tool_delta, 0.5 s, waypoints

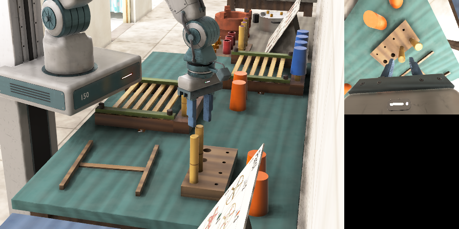R 70 584 1327, 0 100 0, -75 0 -66, 42. Base. Camera 1542, 0 40 92, 100 0 0

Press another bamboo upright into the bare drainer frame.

R500499538 B500500500
